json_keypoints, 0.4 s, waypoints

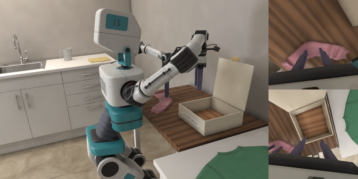R 407 -232 1021, 0 1 -100, -44 -90 -1, 64. L 389 99 861, 0 0 -100, -51 -86 0, 55. Base. Camera -237 -1129 1403, 28 90 -34, 95 -32 -6
{"right": {"points": [406.7, -233.5, 1141.3, 425.4, -194.5, 1021.7, 387.9, -270.0, 1020.9]}, "left": {"points": [389.7, 98.9, 980.7, 370.3, 67.3, 860.6, 408.4, 131.5, 860.8]}, "base": [0.0, 0.0, 0.000]}

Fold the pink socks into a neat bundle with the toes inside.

{"right": {"points": [411.6, -238.7, 1145.5, 430.0, -199.7, 1025.6, 393.0, -277.4, 1025.5]}, "left": {"points": [388.8, 94.3, 979.8, 369.2, 62.9, 859.7, 408.3, 126.5, 859.9]}, "base": [-0.1, 0.0, 0.000]}
